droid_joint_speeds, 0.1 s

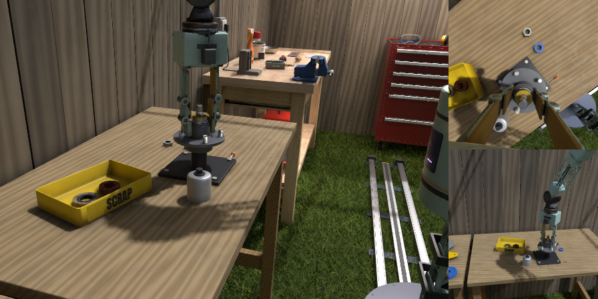R joints -19 44 103 0 33 -115, 769 257 131, 0 0 -100, -72 -69 0, 55. Torso joints 229. Base. Camera 423 1234 460, 25 -90 -36, -96 -28 3

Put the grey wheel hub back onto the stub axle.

[0.00, 0.04, -0.01, 0.01, -0.02, 0.00, 0.74, 0.000, 0.000, 0.000, 0.00]
